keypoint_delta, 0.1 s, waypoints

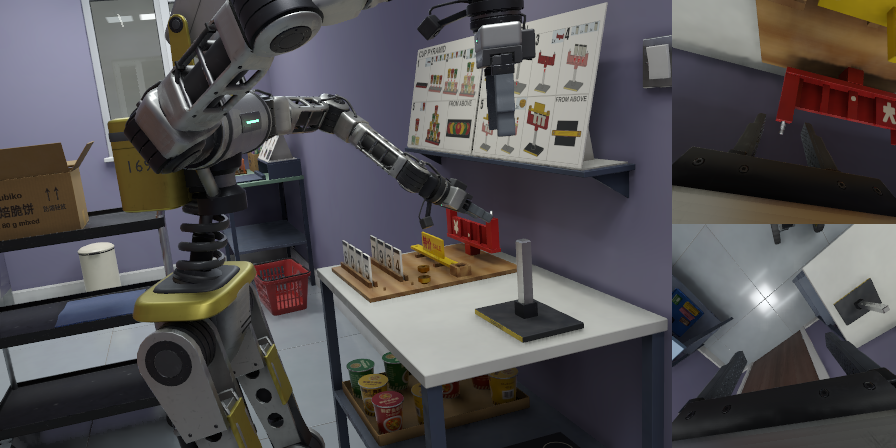R 210 57 805, 0 100 0, 16 0 99, 110. L 323 322 1470, 78 57 25, -30 0 95, 50. Base. Camera 465, -2 20 98, 99 11 0

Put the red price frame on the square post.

R501500501 L520516507 B500500500
